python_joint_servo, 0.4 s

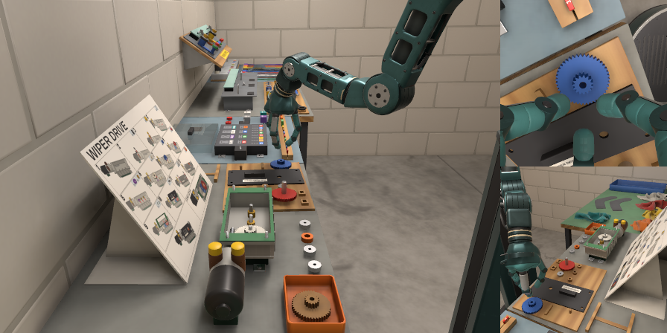R joints 23 11 93 -8 -66 -168, 472 -179 939, -1 1 -100, -83 56 2, 28, tips 0 -22 152, 19 11 152, -20 11 152. Torso joints 832. Base. Camera 124 873 1329, 36 -85 -39, -92 -39 -2
arm.servo_j([0.397, 0.200, 1.624, -0.134, -1.154, -2.931])
arm.gripper.move(0.028)
arm.move_thumb(0.000, -0.022, 0.152)
arm.move_index(0.019, 0.011, 0.152)
arm.move_middle(-0.020, 0.011, 0.152)
torso.move(0.832)
base.move(0.000, 0.000, 0.000)

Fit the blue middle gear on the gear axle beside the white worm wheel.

arm.servo_j([0.407, 0.199, 1.502, -0.143, -1.020, -2.918])
arm.gripper.move(0.027)
arm.move_thumb(0.000, -0.021, 0.152)
arm.move_middle(-0.019, 0.012, 0.152)
